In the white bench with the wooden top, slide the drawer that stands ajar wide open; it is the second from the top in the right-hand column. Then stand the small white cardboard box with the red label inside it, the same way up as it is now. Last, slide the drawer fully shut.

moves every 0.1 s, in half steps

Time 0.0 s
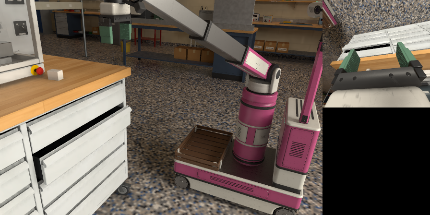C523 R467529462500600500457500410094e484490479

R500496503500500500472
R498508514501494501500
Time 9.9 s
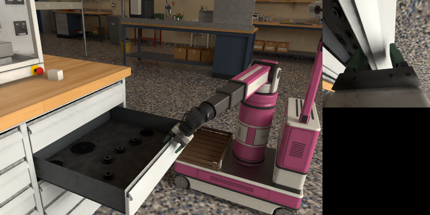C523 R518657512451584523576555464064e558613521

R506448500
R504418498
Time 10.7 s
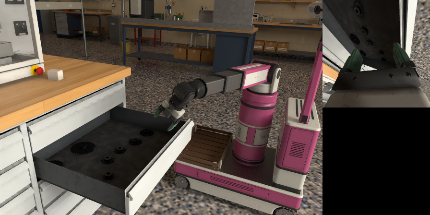C523 R506626516457587525571550450080e544586523

R411436533490524496500
R411434533490524496500
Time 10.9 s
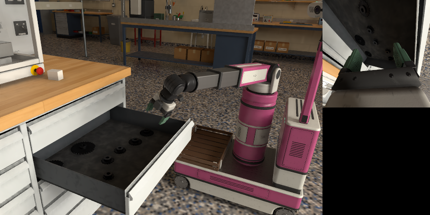C523 R497620519461588525567546442080e534579525

R413436534490526496500
R413434534488526495500
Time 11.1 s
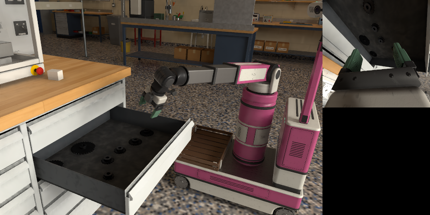C523 R488614522464590525562543434080e524573527

R411436533488526495500
R412434531490526496500
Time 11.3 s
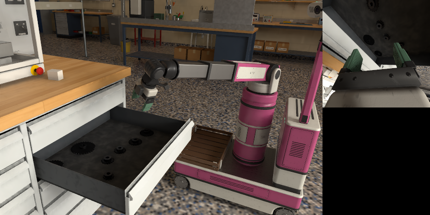C523 R481609525468591525558540429080e513566530

R412436531490526496500
R412434531490524496500
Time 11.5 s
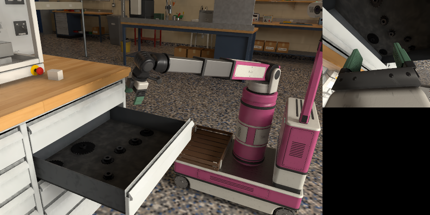C523 R470601528472593524550535421080e503560532

R411436533490524496500
R412436531490526496500
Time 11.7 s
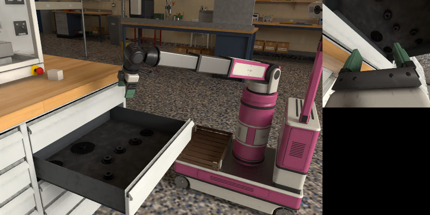C523 R461595531476594523544532416080e493554535

R410438534490526496500
R408442533488526495500
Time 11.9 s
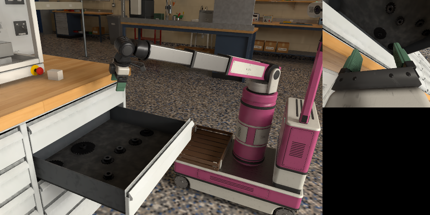C523 R452589534479595522536528411080e483548538

R407448535488524495500
R404452535490524496500
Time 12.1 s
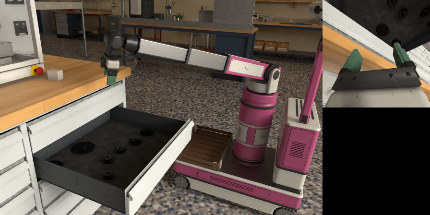C523 R442583537483597519528523407080e472542541

R401456535490526496500
R398462535490526496500
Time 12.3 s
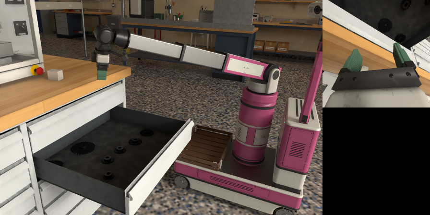C523 R432579541486597517520520404080e461538545

R397468536488526495500
R397474536488524495500
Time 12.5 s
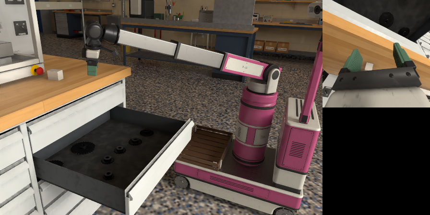C523 R422576544489598515512516402080e449534549

R396478538490526496500
R397484536490526496500
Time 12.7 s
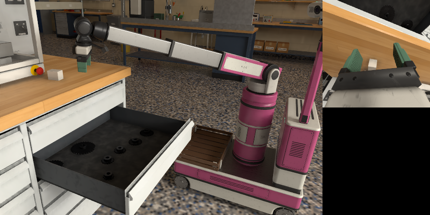C523 R414574547492599512505513401080e437532553

R394490537490526496500
R394496537488524495500
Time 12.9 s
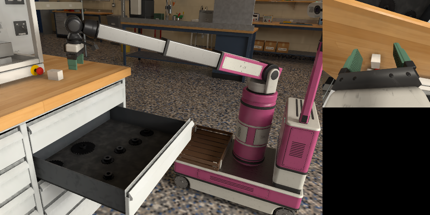C523 R401573551495599509494509401080e426531557

R393500538488524495500
R398502535490524496500
